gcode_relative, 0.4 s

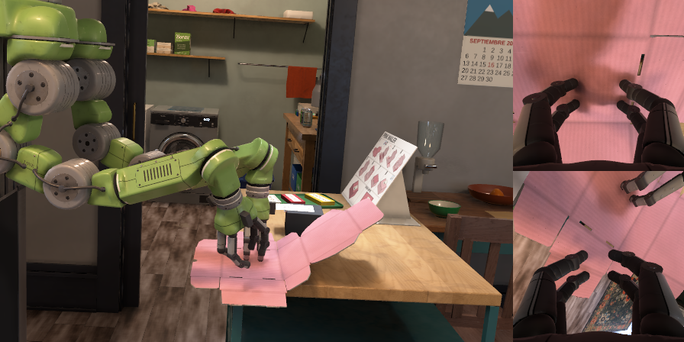R 525 -164 931, 33 35 -87, 71 51 48, 29, tips 18 -23 146, 18 22 146, -18 22 146, -18 -22 146. L 548 51 868, -1 0 -100, 2 100 0, 60, tips 18 38 147, 18 -38 147, -18 -38 146, -18 38 147. Base. Camera 459 -1463 1364, 5 98 -18, 100 -4 6

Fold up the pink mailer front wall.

T1 G91 G1 X-68.2 Y45.2 Z-19.4 A-1.0 B-4.1 C-18.3 S29.3
T2 G91 G1 X-1.5 Y0.9 Z-11.4 A0.0 B0.0 C0.0 S59.9
